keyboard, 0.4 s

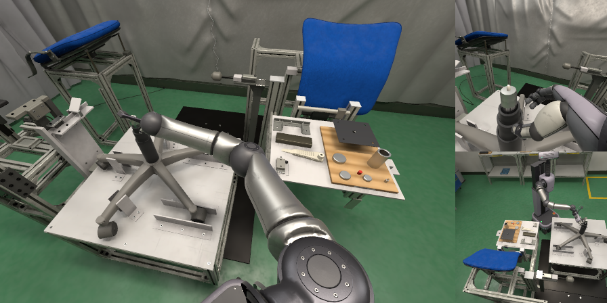R -316 464 545, -65 74 18, 24 -2 97, 41, tips 14 10 105, 21 64 106, 6 64 105, -9 37 47. Base. Head -35 48. Camera 580, 0 74 67, 100 0 0

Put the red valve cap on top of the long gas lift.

> d101 r13 w25 e3 z19 thumb 0 -5 0 index -1 7 0 middle 0 7 0 ring 1 -2 6
